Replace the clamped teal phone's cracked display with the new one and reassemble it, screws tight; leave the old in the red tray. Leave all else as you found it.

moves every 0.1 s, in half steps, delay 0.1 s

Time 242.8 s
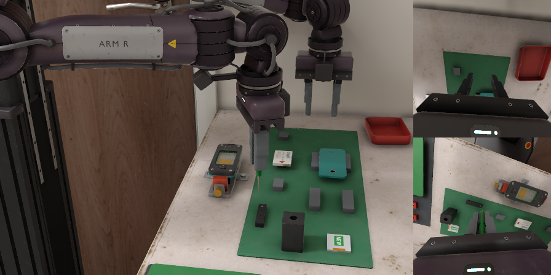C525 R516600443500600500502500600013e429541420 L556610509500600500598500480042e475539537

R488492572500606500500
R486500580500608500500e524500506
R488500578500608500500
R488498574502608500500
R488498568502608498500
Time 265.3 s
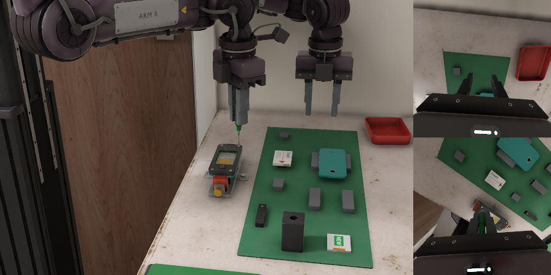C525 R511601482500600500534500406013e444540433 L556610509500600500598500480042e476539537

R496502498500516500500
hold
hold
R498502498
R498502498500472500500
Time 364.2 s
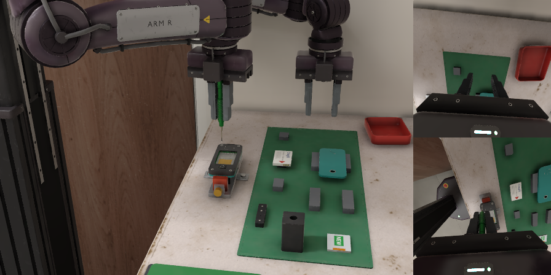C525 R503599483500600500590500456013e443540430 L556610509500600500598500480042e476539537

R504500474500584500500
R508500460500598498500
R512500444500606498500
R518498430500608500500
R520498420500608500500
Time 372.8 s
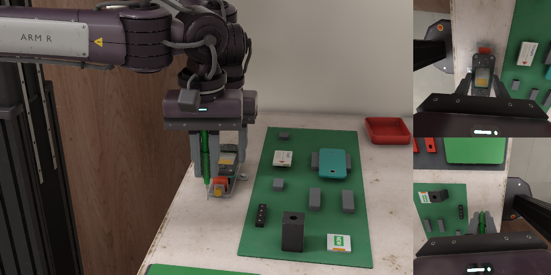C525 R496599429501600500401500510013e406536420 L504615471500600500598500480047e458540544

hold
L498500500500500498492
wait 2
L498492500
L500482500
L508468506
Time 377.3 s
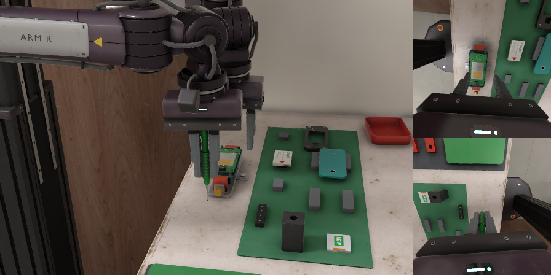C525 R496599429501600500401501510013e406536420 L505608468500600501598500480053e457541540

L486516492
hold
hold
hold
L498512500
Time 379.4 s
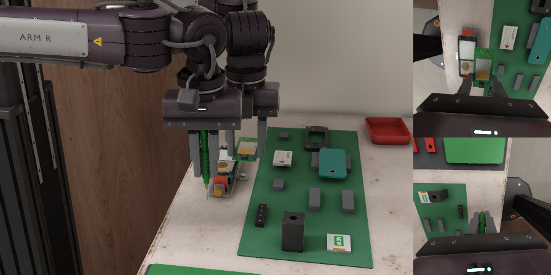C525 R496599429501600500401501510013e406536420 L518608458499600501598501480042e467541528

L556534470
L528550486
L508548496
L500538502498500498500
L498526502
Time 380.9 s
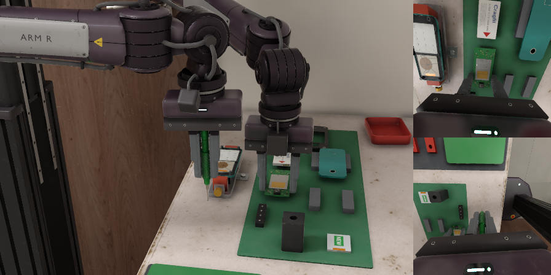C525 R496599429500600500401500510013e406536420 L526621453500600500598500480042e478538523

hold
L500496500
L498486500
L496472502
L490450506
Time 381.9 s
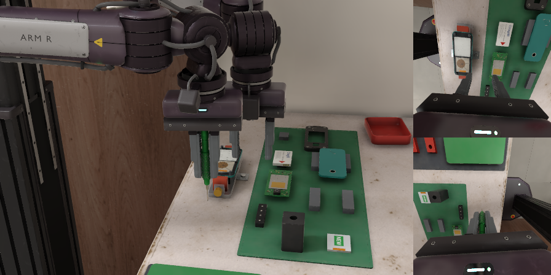C525 R495599429501600500401500510013e406536420 L510607461501600500598499480043e461541534

L448516528
L472522514
L488516506
L496504502
hold
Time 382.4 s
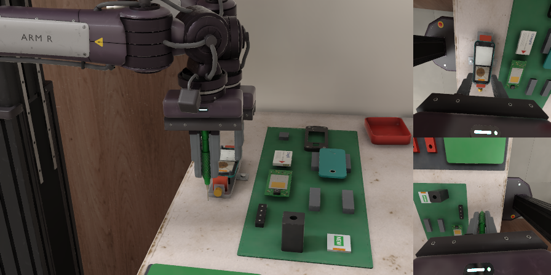C525 R496599429500600500401500510013e406536420 L503610465500600500598500480043e459541540

hold
L498512502
L500524502
L500524500
L498516500500500500488
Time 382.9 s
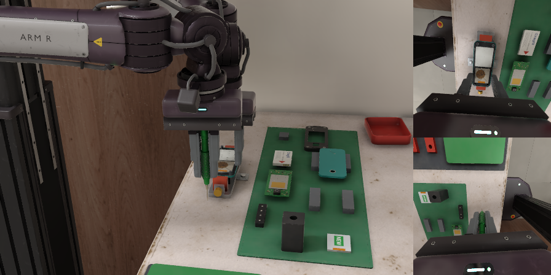C525 R496599429500600500401500510013e406536420 L503614465500600500598500480043e461541540

hold
L498502502
L498500500
hold
hold
L498490500500500500496
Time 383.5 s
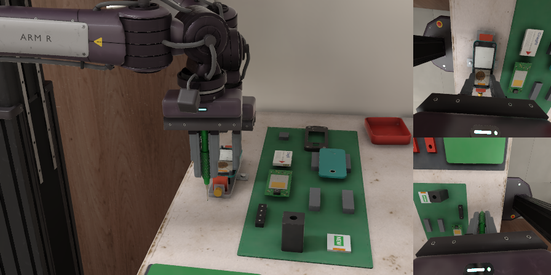C525 R496599429500600500401500510013e406536420 L503615465500600500598500480034e462541540

L502478504
L526466516
L556460530498496500500
L588474548498482500500
L612490560498464500500
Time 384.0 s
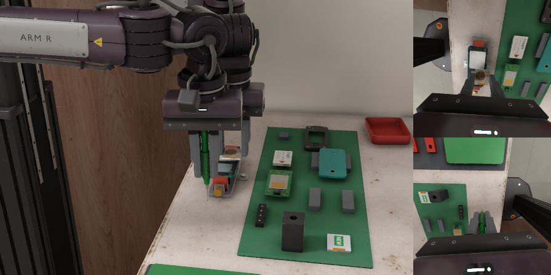C525 R496599429501600500401501510013e406536420 L512608470500600499598500483033e458541537

L622498566496448500500
L622500566494436498500
L620500566494432496500
L620498566494430496500
L622496566494430496500
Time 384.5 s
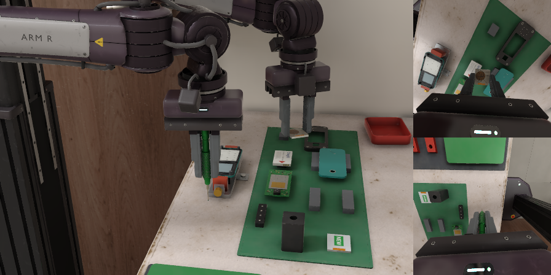C525 R496599429500600500401500510013e406536420 L545608487501600495593501536033e468541530

L622498564496430494500
L622498564498430494500
L622498566498430494500
L610502558498430492500
L590508548498432492500
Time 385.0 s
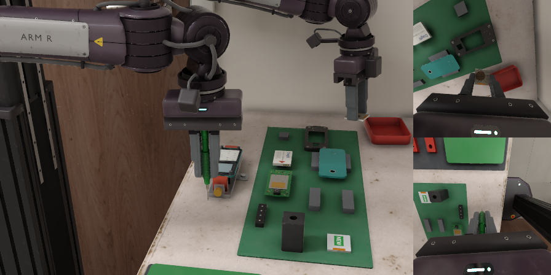C525 R496599429500600500401500510013e406535420 L579608504509599494551501586033e490534528

L554522532500442492500
L524530516500456494500
L506520506500476496500
L500504500
hold
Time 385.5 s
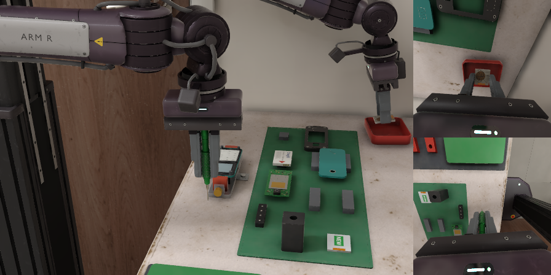C525 R496599429500600500401500510013e406535420 L590614510515599498513500599033e496531527

hold
L498518502500496500500
L498538502500494500500
L498536502500494498500
L498522502500494498500
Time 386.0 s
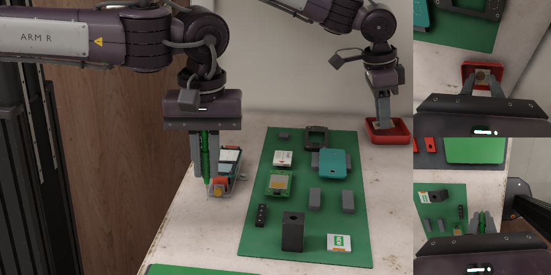C525 R496599429500600500401500510013e406535420 L589619510515599498510500600033e499529526

hold
L496500500
hold
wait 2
L498498500500500500510
L498498500500500500509
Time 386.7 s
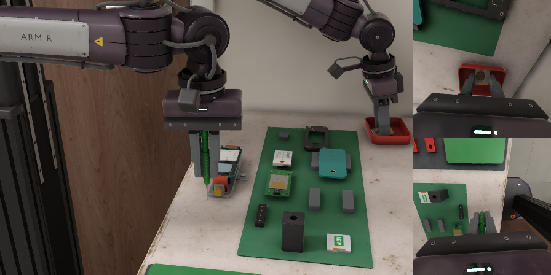C525 R496599429500600500401500510013e406535420 L590621510516599499508500600033e500529526

hold
hold
hold
L498494500
L498482500
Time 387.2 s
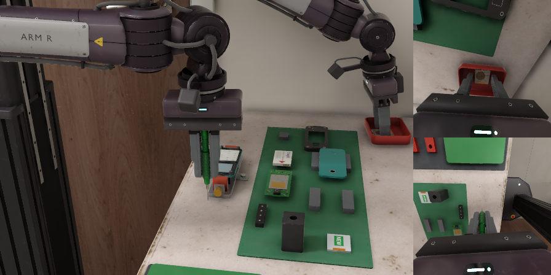C525 R496599429500600500401500510013e406535420 L590621510516599499508500600042e499529526

L496468498500502500500
L488444488502520504500
L478428472502540506500
L454444440502558506500
L432474408504572508500
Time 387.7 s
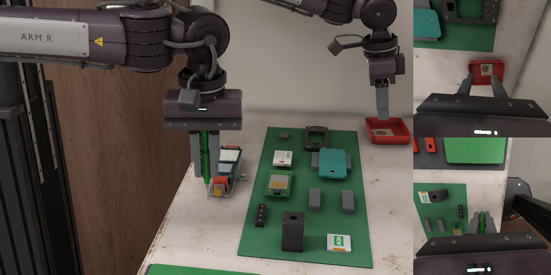C525 R496599429500600500401500510013e406535420 L585608503512599496534500594042e492533527

L422492394506578510500
L422498396506578510500
L430500406506578508500
L442500424506574506500
L456498444506564504500
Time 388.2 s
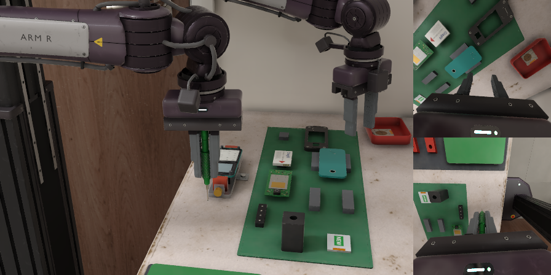C525 R496599429500600500401500510013e406535420 L566607477502600498588500547042e488534522

L470498462506548502500
L484498482502526502500
L494500496500508502500
hold
hold
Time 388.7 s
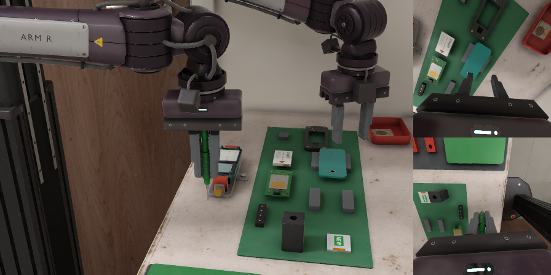C525 R496599429500600500401500510013e406535420 L562607472500600500597500525042e489534521

B500500499
B500500492
B500500478
B500500462
B500500449
B500500440
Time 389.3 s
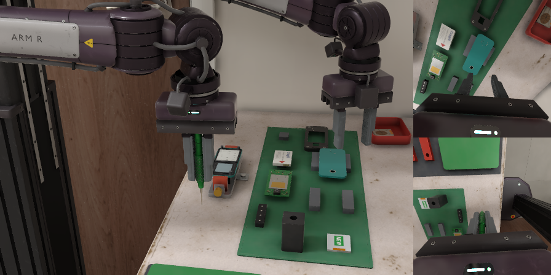C525 R491599424500600500402500518013e400535423 L561607461500600500599500517042e493534514

B500500434
B500500430
B500500432
B500500437
B500500446
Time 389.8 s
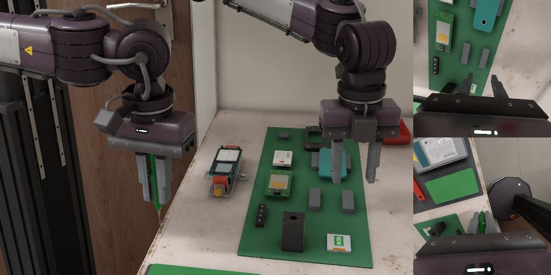C525 R475599410500600500410500543013e386535432 L551607429500600500600500492042e499534497

B500500458
B500500472
B500500487
hold
hold
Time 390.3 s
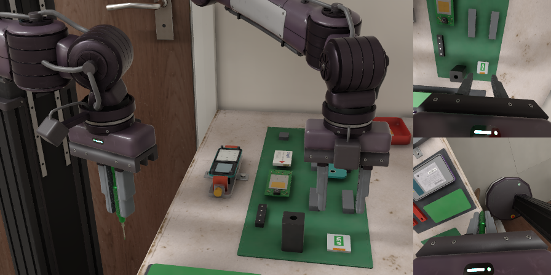C525 R466599405501600500415501553013e382535436 L544607415500600500598500480042e501534490

B500500500
hold
hold
hold
hold
L499524503
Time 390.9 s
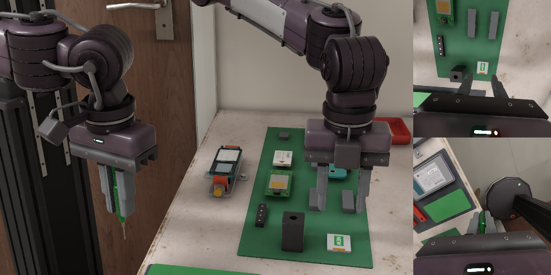C525 R466599405500600500415500553013e382535436 L544607415500600500598500480042e501534490

L499548503
L502558504
L504554503
L499542503
L498526501497500499488
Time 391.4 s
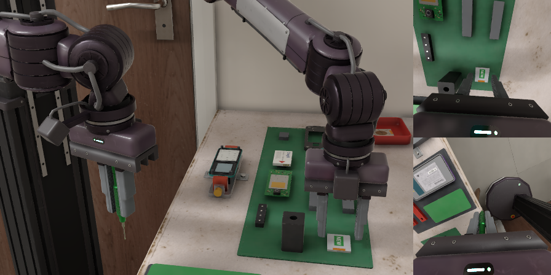C525 R466599405500600500415500553013e382535436 L545621415500600501598500480042e504531487

L499512503
L499502503500500500500
hold
hold
hold
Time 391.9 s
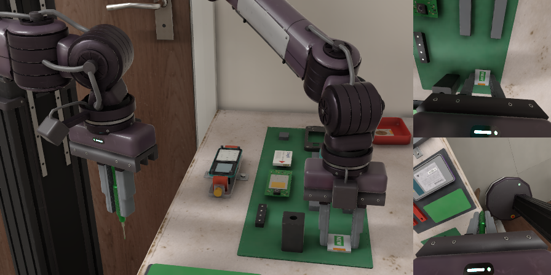C525 R466599405500600500415500553013e382535436 L545623415500600500598500480033e505531487

hold
L499498503500500500496
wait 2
L499484503
L496468502500502500500
L488442504500506500500
L474424511500512500500
L436438525500516500500
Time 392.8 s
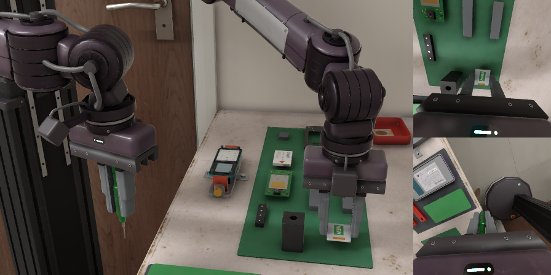C525 R466599405500600500415500553013e382535436 L543613416500600500597500477033e501534492

L399466539500520500500
L379486544500522500500
L376496543501524502500
L376500543501524502500
L383502542501522502500
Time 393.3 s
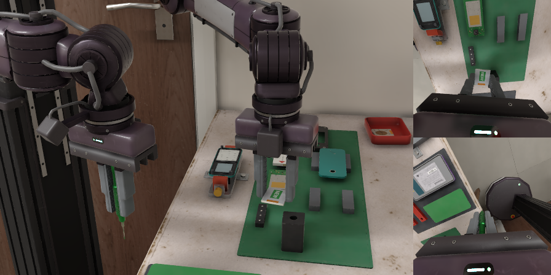C525 R466599406501600500415501553013e382536436 L515606426500600500591500458033e484541510

L394502539501522502500
L409500533500522500500
L432498525500518500500
L454500516501514502500
L478500509
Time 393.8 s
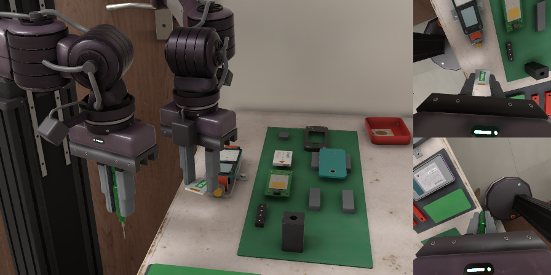C525 R466599405500600500415501553013e382536436 L491606435500600500581500441033e480541521

L491500504500502500500
hold
hold
hold
B500500508
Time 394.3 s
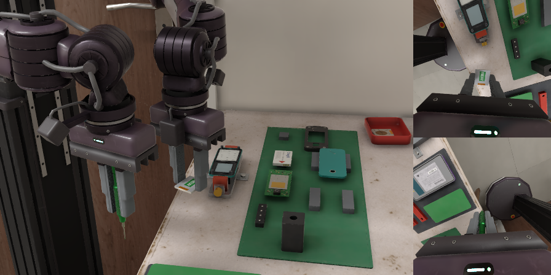C525 R466599405500600500415500553013e382536436 L489607435500600500580500440033e480541522

B500500522
B500500538
B500500550
B500500560
B500500567
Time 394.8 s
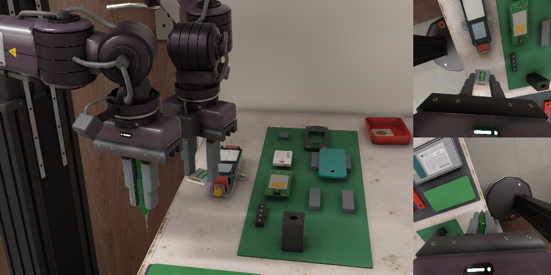C525 R477599412500600500408500539013e389536430 L495607445500600500588500453033e473541529

B500500569
B500500568
B500500563
B500500554
B500500542
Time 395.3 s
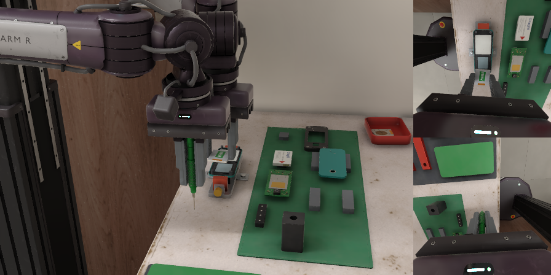C525 R493599426500600500401500516013e403536421 L502607462500600500597500476033e460541538

B500500528
B500500513
hold
hold
L498506498 B500500500
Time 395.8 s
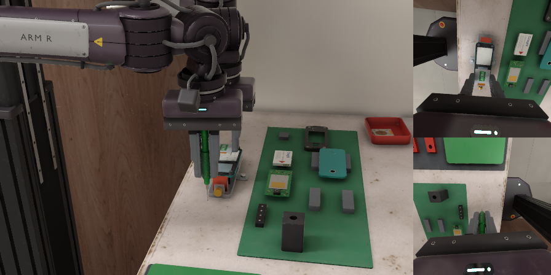C525 R496599429500600500401500510013e406536420 L503607466500600500598500481033e457541539

L498512496
L498520496
L498524498498502500500
L500520500
L500512502
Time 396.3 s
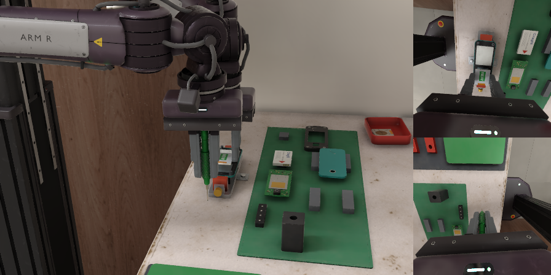C525 R496599429500600500401500510013e406536420 L503612465500600500598500480033e460541540

L498506502
hold
hold
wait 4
L498504502
L498510502
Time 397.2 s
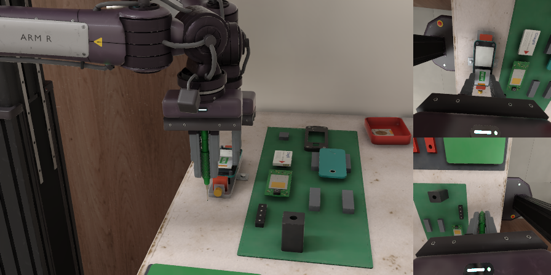C525 R496599429500600500401500510013e406536420 L503613465500600499598500480033e461541540

L500510502
L500506502
L498506500
L498504500
hold
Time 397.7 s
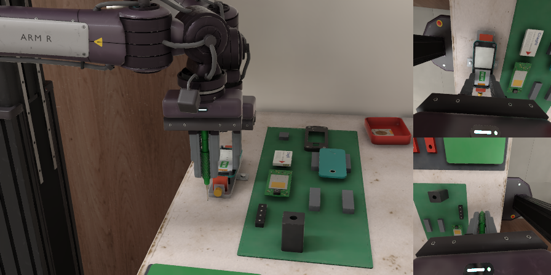C525 R496599429500600500401500510013e406536420 L503615465500600500598500480033e462541541

hold
L498500500502500500510
L498500500502500500509
hold
hold
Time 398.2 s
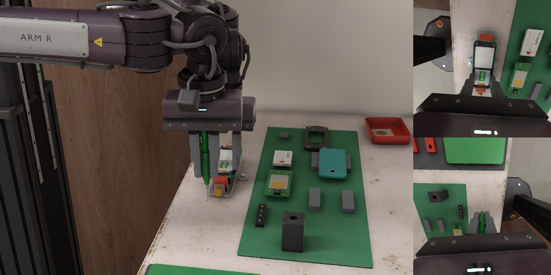C525 R496599429500600500401500510013e406536420 L503615465500600501598500480036e462541540

hold
L500498502
L500488500
L502476498
L518464492
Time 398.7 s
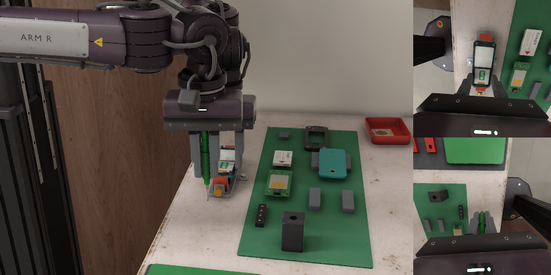C525 R496599429500600500401500510013e406536420 L503613465500600500598500480042e461541540

L540458482500500498511
L568470466
L588490458500500500500
L584508460
L564520468
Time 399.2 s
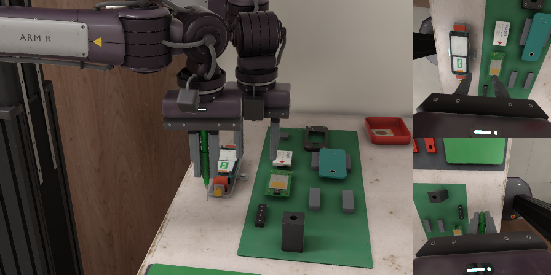C525 R496599429500600500401500510013e406536420 L522608456500600500598500480053e470540526

L536526484
L510528496
L498518502
hold
hold
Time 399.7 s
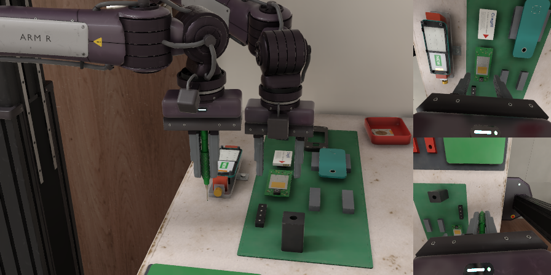C525 R495599429501600500401501510013e406535420 L527613453500600500598500480053e477538523

hold
hold
hold
hold
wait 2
L498518502500502500500
